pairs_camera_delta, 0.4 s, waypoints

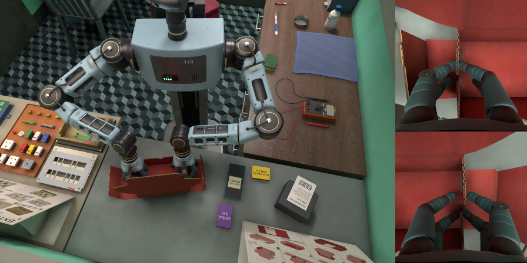R -249 197 1036, 6 72 69, -99 10 -2, 18, tips 19 -16 132, 19 19 131, -19 7 130, -19 -7 129. L -48 177 1034, 6 72 69, -99 10 -2, 0, tips 19 1 129, 19 -12 132, -19 -26 131, -19 31 131. Base. Camera 1834, -3 -47 -88

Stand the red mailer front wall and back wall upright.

R: position x=+0 y=+1 z=+1 rotation rx=+0.0 ry=+0.0 rz=+0.0 grip=-18 thumb thumb_x=+0 thumb_y=+12 thumb_z=-2 index index_x=+0 index_y=-15 index_z=-3 middle middle_x=+0 middle_y=-16 middle_z=-9 ring ring_x=+0 ring_y=+16 ring_z=-9 | L: position x=+0 y=+1 z=+1 rotation rx=+0.3 ry=-0.1 rz=+0.0 thumb thumb_x=+0 thumb_y=-10 thumb_z=-5 index index_x=+0 index_y=+15 index_z=-6 middle middle_x=+0 middle_y=+0 middle_z=+0 ring ring_x=+0 ring_y=+0 ring_z=+0 | base forward=+0 left=+0 turn_left=+0.0
